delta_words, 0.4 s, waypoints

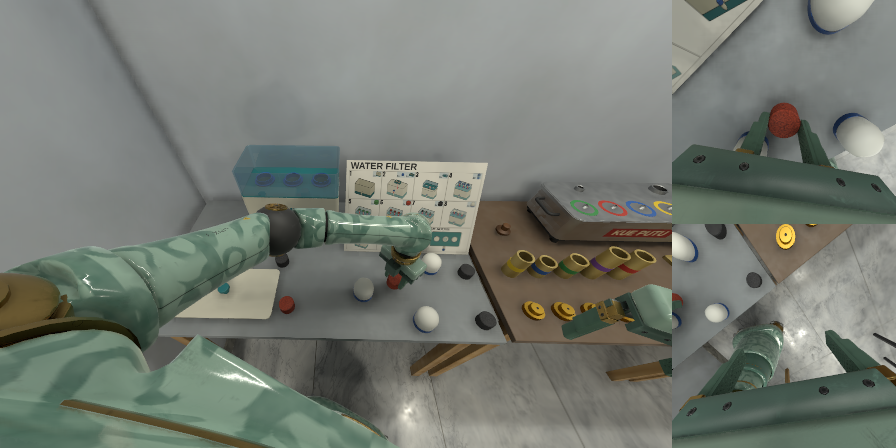R 420 369 86, 0 100 0, 91 0 -41, 110. L 170 585 315, 1 100 0, 61 -1 -79, 40. Base. Head 24 48. Camera 639, 0 74 67, 100 0 0

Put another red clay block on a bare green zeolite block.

R right 0 L left 34 up 99 away 28 tipaway 0 close 10 B500500500
